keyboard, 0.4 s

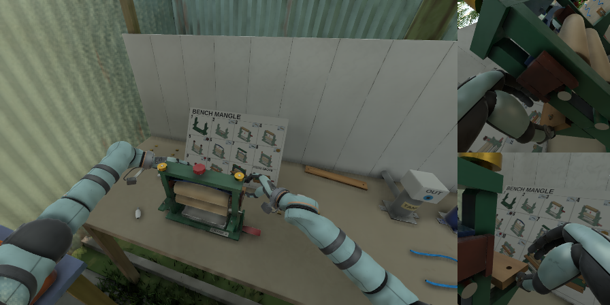R 67 451 419, -67 66 34, 7 -40 91, 34, tips 14 20 103, 18 66 105, 3 66 105. L -173 453 479, 42 90 13, -88 44 -18, 41, tips 12 -12 105, 18 -66 105, 3 -66 105. Base. Camera 578, 0 58 81, 100 -1 0

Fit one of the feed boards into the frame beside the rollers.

R> a1 s2 z4 thumb -2 -7 2 L> a1 x15 thumb 0 1 0
